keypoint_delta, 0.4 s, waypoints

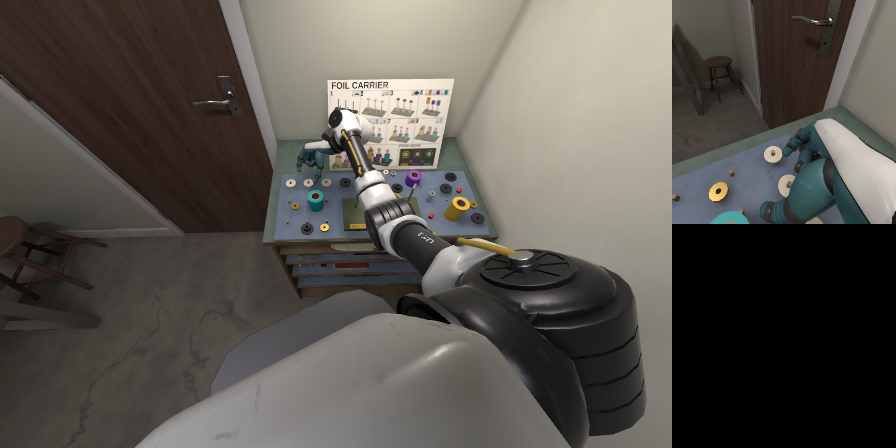R -97 582 551, -37 83 -41, -73 1 68, 42, tips 15 6 125, 15 82 126, 6 44 74, -10 40 66, -22 39 60. Base. Camera 672, 0 86 52, 100 0 0

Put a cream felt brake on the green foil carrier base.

R500541516493502508507501497t500507499i500496500m500500500r500500500l500500500 B500500501
